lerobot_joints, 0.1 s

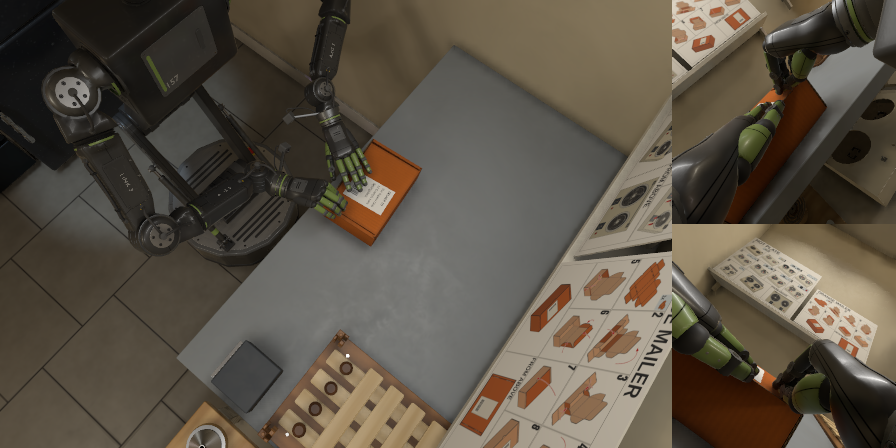R joints 50 20 -102 96 -52 -68 110, 497 58 879, 77 29 -57, 53 21 82, 0, tips 12 51 121, 21 53 126, 4 55 127, -12 52 122, -28 53 109. L joints 21 56 -65 119 -15 -37 71, 422 152 816, 37 -16 -91, -83 38 -41, 31, tips 56 -104 74, 31 -145 95, 6 -156 100, -13 -146 96, -40 -123 86. Torso joints 449. Base. Camera 744 -290 1982, -19 26 -95, 75 66 3
{"right_j1.pos": 49.7, "right_j2.pos": 19.6, "right_j3.pos": -101.6, "right_j4.pos": 95.5, "right_j5.pos": -52.2, "right_j6.pos": -68.0, "right_j7.pos": 109.9, "right_grip.pos": 0, "right_thumb_x.pos": 12.4, "right_thumb_y.pos": 50.6, "right_thumb_z.pos": 121.2, "right_index_x.pos": 21.4, "right_index_y.pos": 52.9, "right_index_z.pos": 126.4, "right_middle_x.pos": 3.9, "right_middle_y.pos": 54.9, "right_middle_z.pos": 126.5, "right_ring_x.pos": -12.3, "right_ring_y.pos": 52.4, "right_ring_z.pos": 122.0, "right_little_x.pos": -27.7, "right_little_y.pos": 52.7, "right_little_z.pos": 109.3, "left_j1.pos": 21.5, "left_j2.pos": 56.1, "left_j3.pos": -64.7, "left_j4.pos": 118.9, "left_j5.pos": -15.3, "left_j6.pos": -37.2, "left_j7.pos": 71.1, "left_grip.pos": 33, "left_thumb_x.pos": 55.5, "left_thumb_y.pos": -103.8, "left_thumb_z.pos": 74.0, "left_index_x.pos": 31.4, "left_index_y.pos": -144.6, "left_index_z.pos": 95.3, "left_middle_x.pos": 6.0, "left_middle_y.pos": -155.6, "left_middle_z.pos": 99.6, "left_ring_x.pos": -13.3, "left_ring_y.pos": -146.4, "left_ring_z.pos": 96.1, "left_little_x.pos": -40.1, "left_little_y.pos": -122.5, "left_little_z.pos": 86.0, "t1.pos": 448.7, "forward.pos": 0.0, "left.pos": 0.0, "turn_left.pos": 0.0}

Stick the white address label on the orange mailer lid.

{"right_j1.pos": 49.4, "right_j2.pos": 19.4, "right_j3.pos": -101.9, "right_j4.pos": 94.7, "right_j5.pos": -51.7, "right_j6.pos": -67.5, "right_j7.pos": 110.3, "right_grip.pos": 0, "right_thumb_x.pos": 15.3, "right_thumb_y.pos": 48.3, "right_thumb_z.pos": 122.0, "right_index_x.pos": 20.4, "right_index_y.pos": 46.2, "right_index_z.pos": 124.1, "right_middle_x.pos": 4.0, "right_middle_y.pos": 50.2, "right_middle_z.pos": 124.3, "right_ring_x.pos": -12.0, "right_ring_y.pos": 50.6, "right_ring_z.pos": 121.5, "right_little_x.pos": -27.7, "right_little_y.pos": 53.1, "right_little_z.pos": 109.3, "left_j1.pos": 26.3, "left_j2.pos": 56.7, "left_j3.pos": -67.2, "left_j4.pos": 119.4, "left_j5.pos": -5.6, "left_j6.pos": -40.3, "left_j7.pos": 66.9, "left_grip.pos": 26, "left_thumb_x.pos": 55.5, "left_thumb_y.pos": -103.8, "left_thumb_z.pos": 74.1, "left_index_x.pos": 29.0, "left_index_y.pos": -138.9, "left_index_z.pos": 101.9, "left_middle_x.pos": 3.0, "left_middle_y.pos": -147.3, "left_middle_z.pos": 108.2, "left_ring_x.pos": -15.0, "left_ring_y.pos": -137.3, "left_ring_z.pos": 105.1, "left_little_x.pos": -40.0, "left_little_y.pos": -121.5, "left_little_z.pos": 86.6, "t1.pos": 448.1, "forward.pos": 0.0, "left.pos": 0.0, "turn_left.pos": 0.0}
